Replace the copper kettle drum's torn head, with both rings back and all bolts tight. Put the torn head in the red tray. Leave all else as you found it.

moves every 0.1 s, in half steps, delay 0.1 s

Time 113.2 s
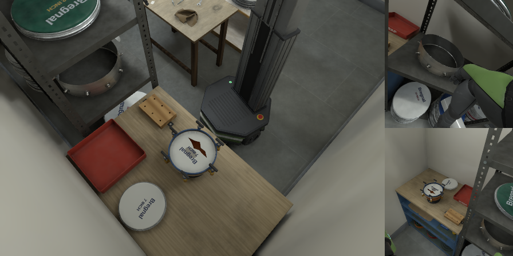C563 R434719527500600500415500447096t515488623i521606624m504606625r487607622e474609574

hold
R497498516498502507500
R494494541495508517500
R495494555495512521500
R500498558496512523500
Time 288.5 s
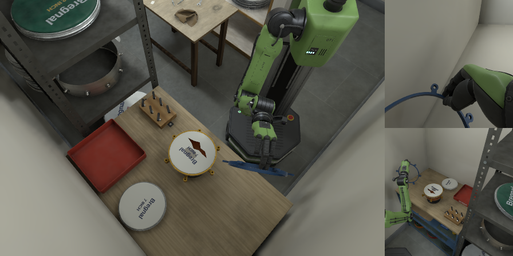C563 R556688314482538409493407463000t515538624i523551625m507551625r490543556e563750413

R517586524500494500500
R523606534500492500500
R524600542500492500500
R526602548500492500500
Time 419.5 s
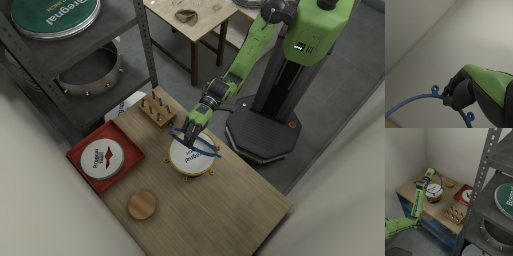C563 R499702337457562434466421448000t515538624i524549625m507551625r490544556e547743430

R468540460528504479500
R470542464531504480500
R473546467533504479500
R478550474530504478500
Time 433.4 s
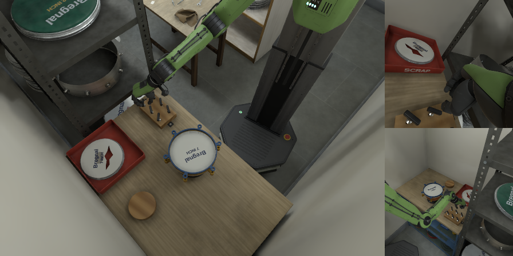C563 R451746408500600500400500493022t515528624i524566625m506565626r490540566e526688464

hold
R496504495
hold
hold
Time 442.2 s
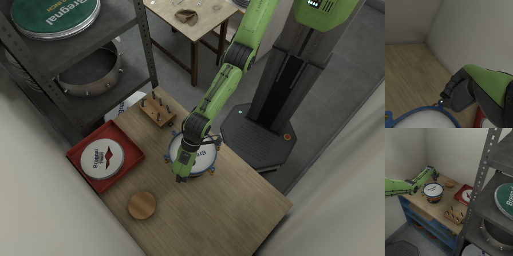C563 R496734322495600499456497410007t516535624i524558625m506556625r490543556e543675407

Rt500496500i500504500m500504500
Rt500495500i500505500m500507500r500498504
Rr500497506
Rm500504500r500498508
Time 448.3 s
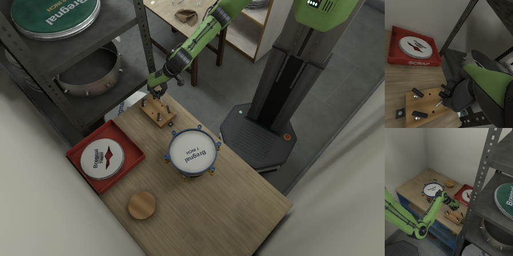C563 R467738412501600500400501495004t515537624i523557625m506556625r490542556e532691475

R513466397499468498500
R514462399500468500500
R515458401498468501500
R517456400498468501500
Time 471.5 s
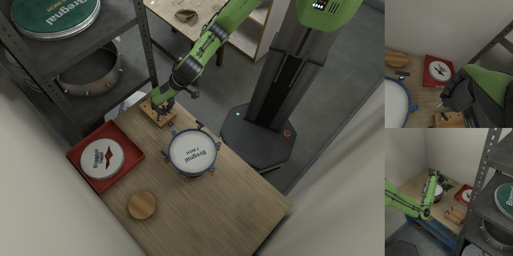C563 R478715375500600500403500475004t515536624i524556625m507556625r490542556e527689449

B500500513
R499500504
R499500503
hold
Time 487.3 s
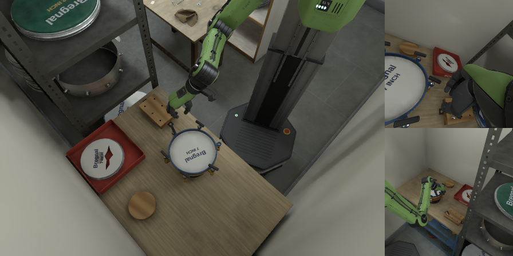C563 R491727384502600500403502476022t515528624i523565625m506565625r490541566e531691462

R467542555502536499500
R467544557502534499500
R466542559501534502500
R465540562501536502500
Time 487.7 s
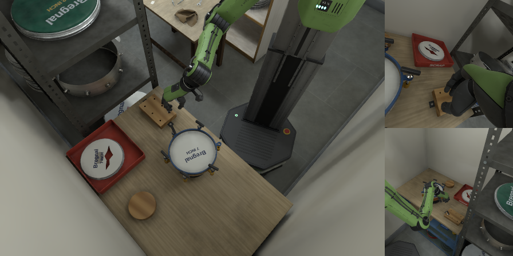C563 R484736396503600500400503502022t515528624i523565625m506565625r490541566e529688467

R466536564501536504500
R467534567502536506500
R475526554501526504500
R486510526501512502500
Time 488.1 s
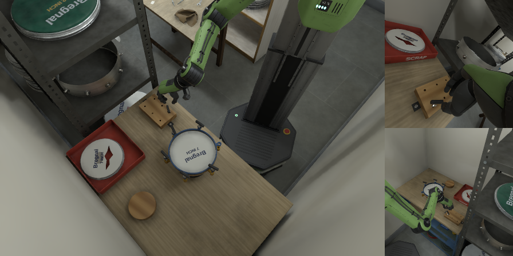C563 R477745410501600500404501528022t515528624i523565625m506565625r490541566e527686472

R496500506501504502500
R500498500
hold
R501504496500492500500
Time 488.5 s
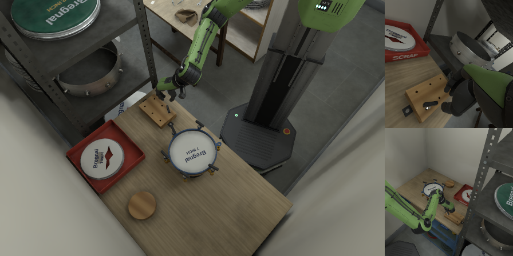C563 R475746413500600500406500534022t515528624i523565625m506565625r490541566e526686473

R498514490499478498500
R499520485500466500500
R501520485500464500500
R501522485500464500500
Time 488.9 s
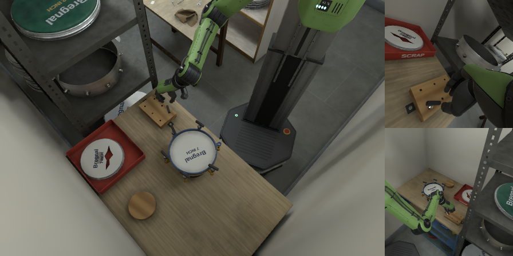C563 R475748411501600500402501520022t515528624i523565625m506565625r490541566e527685474

R502528487500464500500
R501538491498464501500
R501546497498464501500
R501540502500472500500
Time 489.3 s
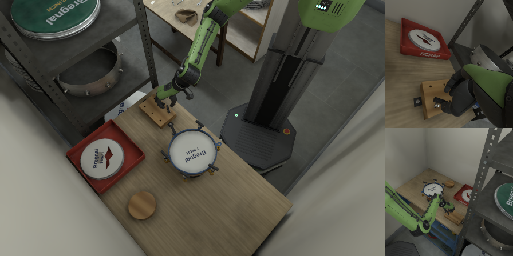C563 R475755408500600500400500494022t515528624i523565625m506565625r490541566e529686476

R501520502
hold
R502500499498500501500
hold
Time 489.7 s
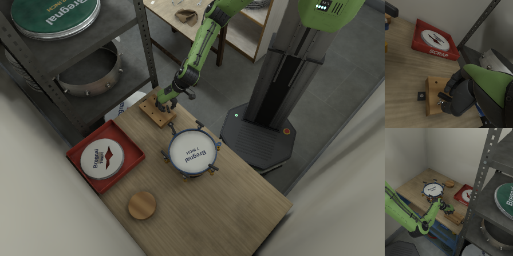C563 R475760409500600500402500481022t515528624i523565625m506565625r490541566e530687477

R500498500500500500500
Rt500504500i500497500m500495500
hold
R500500500t500504500i500497500m500495500
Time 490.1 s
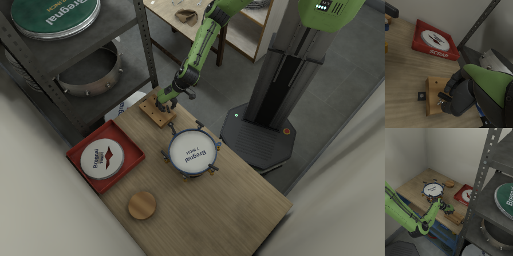C563 R475760409500600500402500481021t515529624i523565625m506564625r490541566e530687477

Rt500503500i500496500m500495500
Rt500503500m500495500
Rt500503500i500496500m500495500
Rt500503500i500496500m500495500
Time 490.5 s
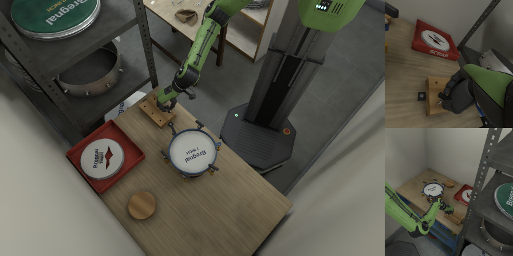C563 R475760409500600500402500481010t515533624i523560625m506557625r490541566e530687477

Rt499499500i500496500m500499500
Rt499500500i500499500m500499499
Rt500510497i499498499m499495497r500500499
Rt502519494i499495498m499491496r500500497
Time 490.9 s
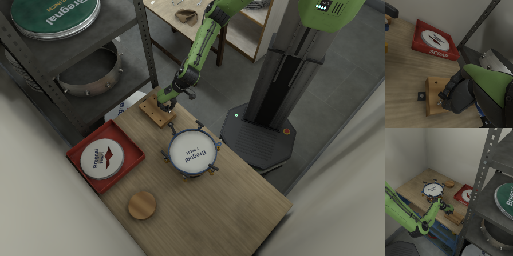C563 R475760409500600500402500481008t515532625i524557625m507555626r490541566e530687477

Rt503524491i498491496m499489495
R500494500500504500500t502522491r500500497
R500482500500510500500t502521492i498490496m499488494r500500497
R501470497500514500500
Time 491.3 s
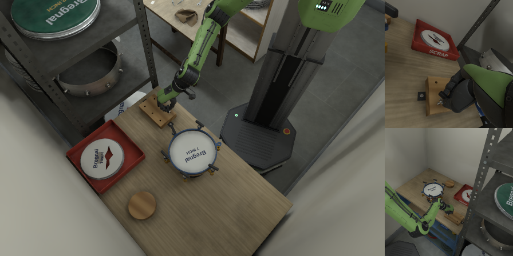C563 R475760409500600500402500482005t515536624i523557625m506554625r490541563e530686477

R505464496500518500500r500500497
R505458496500524500500
R502454499500532500500r500501497
R500462500500528500500
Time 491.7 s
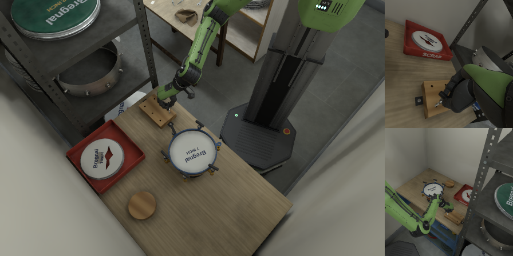C563 R475752408500600500400500496005t515536624i523557625m506554625r490541559e528685477

R499482498500514500500
Rr500501499
hold
R503500501
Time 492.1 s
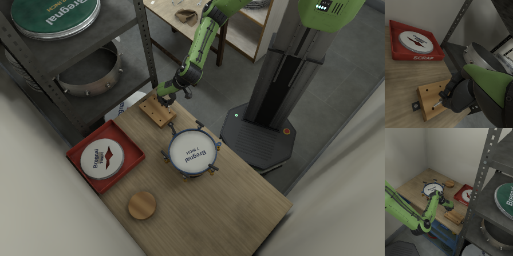C563 R475747408500600500400500509005t516536624i523557625m506554625r490542557e527685475

R502492499500508500500
R500480500502522499500
R499468498502532499500
R502462495500534500500
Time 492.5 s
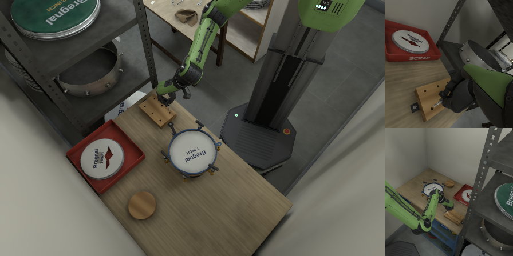C563 R475745408500600500402500519005t516536624i523557625m506554625r490542556e527685473

R513456483499520498500
R529452464501496497500
R540452453501476496500
R545456449501466496500
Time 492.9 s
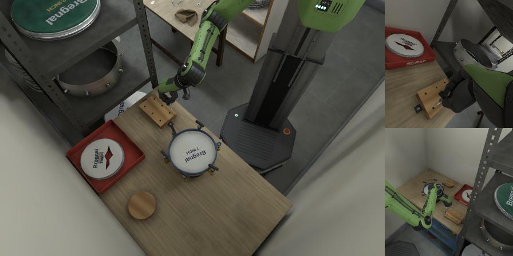C563 R479735403502600500403502526005t516536624i523557625m506554625r490542556e526686468

R546456451499464498500
R543454454499466498500
R544452458500466500500t501521491r500501499
R545452460498464501500
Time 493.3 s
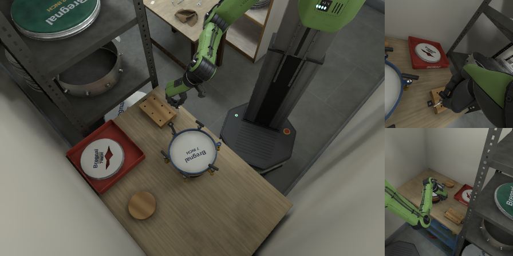C563 R488725393503600501400503501005t515536624i523557625m506554625r490542556e528688465

R546458462498464501500
R546466464500464500500
R548474463502464499500
R548484461501466497500
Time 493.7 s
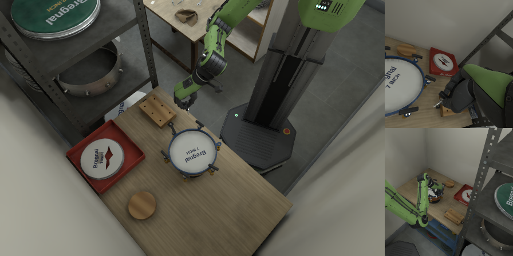C563 R498717385502600501403502474004t515536624i523557625m506554625r490543555e530691462

R549492459501466497500
R550498456501464497500
R551502454501464497500
R550504452499466498500
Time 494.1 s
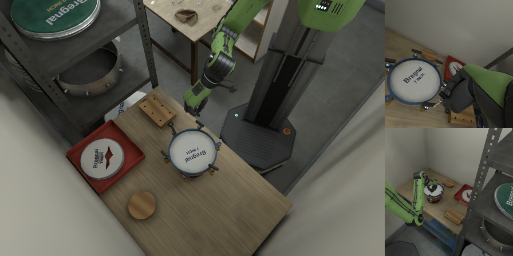C563 R508715377503600503414504450004t515536624i523557625m506554625r490543555e537695456

R550502452499466498500
R550500452497466499500
R552496451496466501500t500521492
R552492451496466501500
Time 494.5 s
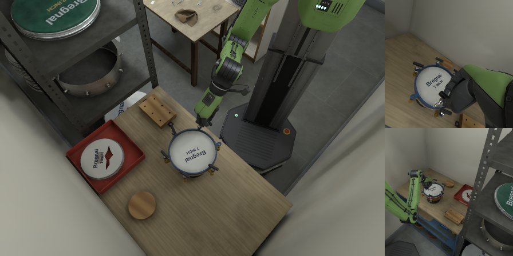C563 R518715366503600503429504430004t515536624i523557625m506554625r490543555e547699448

R549496452497466503500
R545504454496466506500
R533520467496472506500
R517538483496480508500
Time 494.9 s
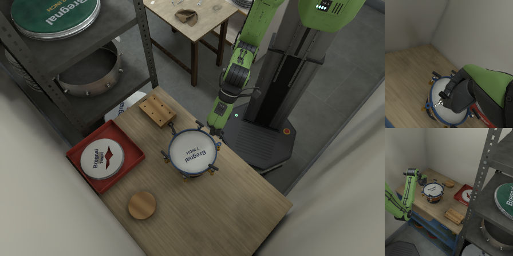C563 R528716356499600501449501414005t515535624i523556625m506554625r490543555e556700440

R506540498498488505500
R501522502499496503500
hold
hold
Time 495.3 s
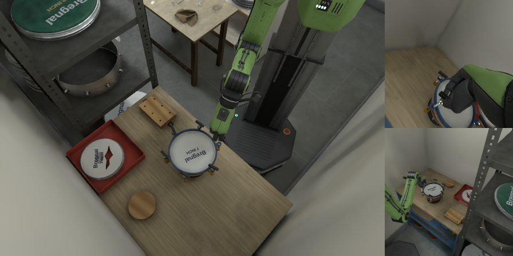C563 R529722355496600500455498411005t515535624i523556625m506554625r490543555e560701442

hold
R499506498
R499512498
R499518498500498500500
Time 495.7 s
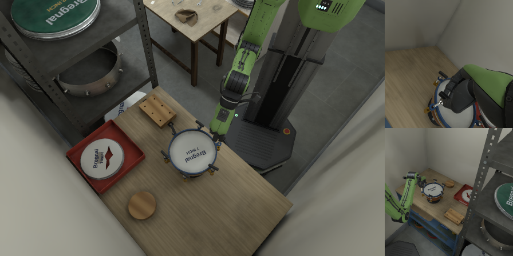C563 R529723355496600500455498411005t515535624i523556625m506554625r490543555e560701442

R502518499
R502512499
hold
hold
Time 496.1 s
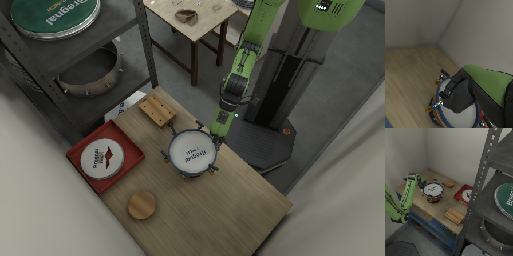C563 R529726355496600500456498410005t515535624i523556625m506554625r490543555e561702443

hold
R500512500
R500526500
R500532500500498500500
R502530499
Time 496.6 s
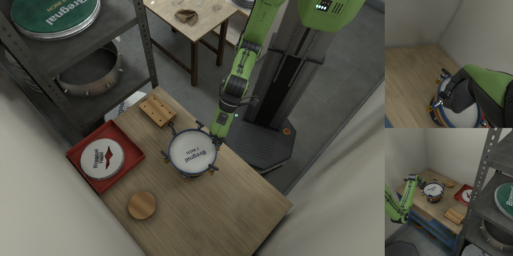C563 R529728355496600500456498410005t515535624i523556625m506554625r490543555e561702444

R502524499
R500518500
R500510500
hold
